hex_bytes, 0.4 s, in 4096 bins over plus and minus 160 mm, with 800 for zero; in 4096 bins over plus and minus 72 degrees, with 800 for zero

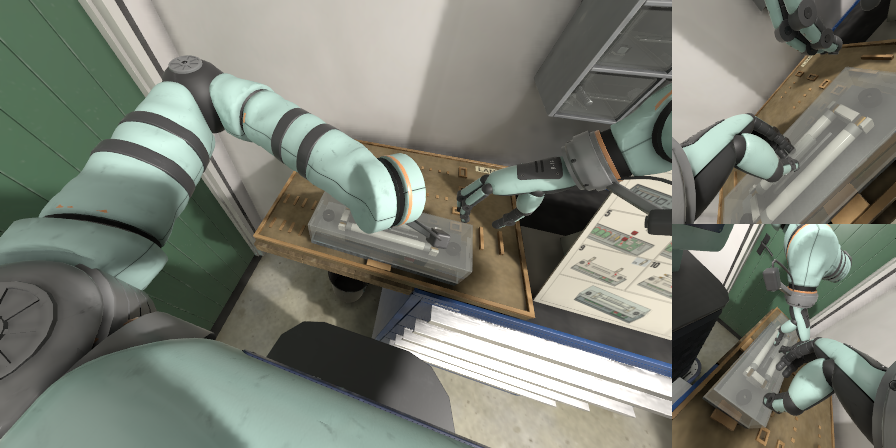R 223 286 205, 0 100 0, -92 0 40, 32, tips 12 17 104, 20 62 105, 5 62 105. L 100 356 252, 3 100 1, -38 2 -93, 5, tips 13 -30 104, 19 -48 105, 5 -48 105. Base. Head 18 52. Camera 1431, -2 82 57, 100 2 0

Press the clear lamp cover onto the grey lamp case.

8058017FE8008008009818008008008008008008008008007F680D874800800800FFF800800800800800800800800800800800800800800
